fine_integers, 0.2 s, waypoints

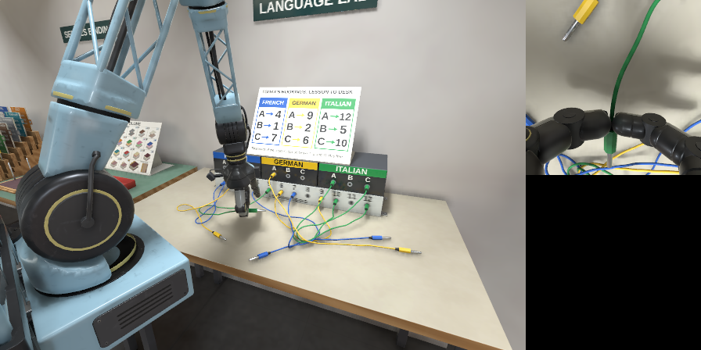R 507 113 80, 9 -5 -99, 76 65 4, 0, tips 0 -15 157, 30 106 170, 0 9 159, -30 111 168. Base. Camera 5 -466 501, 66 66 -36, 70 -72 -2
50651,11261,7997,12781,27516,-91,35,0,-1453,15720,3034,10643,17033,0,913,15897,-3034,11103,16818,0,0,0

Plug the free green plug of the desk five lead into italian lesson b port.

52875,8971,10037,11019,28537,112,0,0,-1231,15601,3034,11225,16665,0,573,15743,-3034,11668,16389,-3,-1,0
